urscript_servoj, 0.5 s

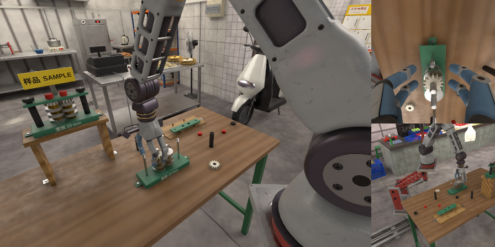R joints 36 35 117 -2 29 14, 651 -287 100, -1 -1 -100, 67 -74 0, 65, tips 19 -41 147, 18 41 147, -18 40 146, -18 -41 147. Torso joints 460. Base. Camera 501 223 516, 5 -87 -49, -100 -5 -2
servoj([0.6247, 0.6099, 2.0402, -0.0282, 0.4979, 0.2384])
rq_move(123)
set_thumb([0.019, -0.041, 0.147])
set_index([0.018, 0.041, 0.147])
set_middle([-0.018, 0.040, 0.146])
set_ring([-0.018, -0.041, 0.147])
set_torso([0.460])
set_base([0.000, 0.000, 0.0000])

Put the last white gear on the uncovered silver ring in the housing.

servoj([0.6804, 0.4880, 2.0902, -0.0253, 0.5693, 0.1792])
rq_move(147)
set_thumb([0.019, -0.035, 0.147])
set_index([0.018, 0.036, 0.147])
set_middle([-0.018, 0.035, 0.147])
set_ring([-0.018, -0.035, 0.147])
